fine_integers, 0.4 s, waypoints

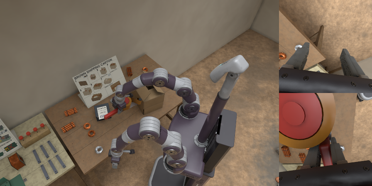R 528 -52 257, 16 5 -99, -87 47 -12, 26. L 400 272 232, 12 2 -99, -23 97 -1, 75. Base. Camera 92 663 1494, 22 -58 -78, -94 -34 -1
52833,-5186,25653,-15328,25519,-626,2640,39966,27229,23228,-3488,29960,122,7476,0,0,0

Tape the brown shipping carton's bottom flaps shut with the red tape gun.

52786,-5158,36127,-14837,24774,-927,1471,39909,27220,23263,-3487,29949,118,7477,-1,8,5
